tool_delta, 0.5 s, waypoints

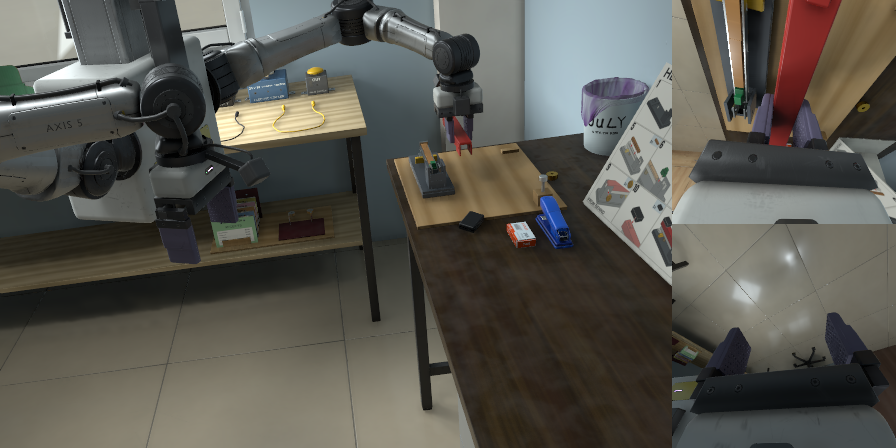R -215 395 782, 0 100 0, -33 0 -95, 94. L 201 555 1435, 0 100 0, 100 0 5, 26. Base. Camera 669, -6 46 89, 99 12 0

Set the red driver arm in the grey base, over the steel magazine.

R500500500 L505461506513488502474 B500500500
